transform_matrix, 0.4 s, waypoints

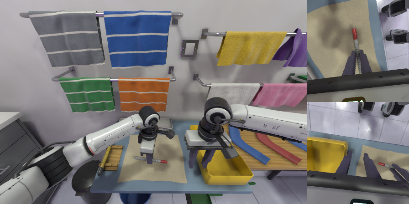R 413 -174 128, 0 0 -100, 0 100 0, 40. L 478 14 57, 0 0 -100, -99 15 0, 14. Base. Head 0 32. Camera 160 0 573, 85 0 -53, 0 -100 0
right matrix: -1.000 0.001 0.001 0.413 0.001 1.000 0.000 -0.174 -0.001 0.000 -1.000 0.128; gripper: 0.040
left matrix: -0.151 -0.988 0.000 0.478 -0.988 0.151 -0.002 0.014 0.002 0.000 -1.000 0.057; gripper: 0.014
base: 0.000 0.000 0.000
head: -0.001 0.557

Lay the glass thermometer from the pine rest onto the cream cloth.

left matrix: -0.012 -1.000 0.002 0.474 -1.000 0.012 -0.008 -0.002 0.008 -0.002 -1.000 0.030; gripper: 0.010
